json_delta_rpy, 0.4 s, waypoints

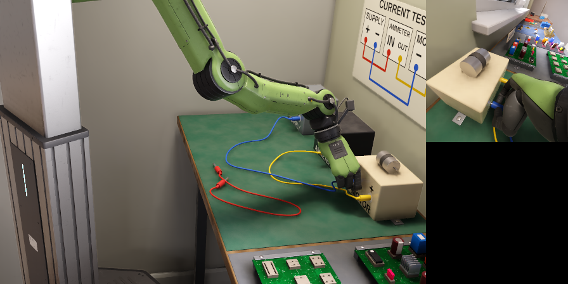R 436 -523 36, 39 1 -92, -43 -88 -20, 1, tips 14 34 106, 18 57 109, 7 45 63, -11 44 56. Base. Camera -579 -1092 670, 62 66 -43, 74 -67 4

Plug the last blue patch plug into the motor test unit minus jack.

{"arm": {"position": {"x": 0.3, "y": 0.6, "z": 0.7}, "rotation": {"roll": -0.1, "pitch": -0.4, "yaw": 0.4}, "grip": 0.00, "thumb": {"thumb_x": 0.0, "thumb_y": -1.0, "thumb_z": -0.4}, "index": {"index_x": -0.1, "index_y": 0.1, "index_z": 0.2}, "middle": {"middle_x": 0.0, "middle_y": 0.0, "middle_z": -0.1}, "ring": {"ring_x": 0.0, "ring_y": 0.0, "ring_z": -0.1}}, "base": {"forward": 0.1, "left": 0.0, "turn_left": 0.0}}
